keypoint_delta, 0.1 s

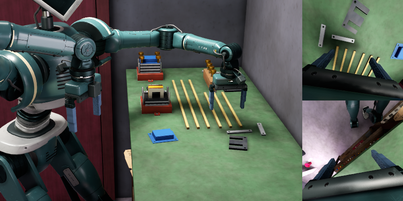R -181 572 1208, 0 100 0, 44 0 90, 110. L 286 721 1642, 0 100 0, -99 0 -13, 107. Base. Camera 1623, 0 39 92, 100 0 0

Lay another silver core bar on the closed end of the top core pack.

R500500500 L537524479502501500502499502 B500500500
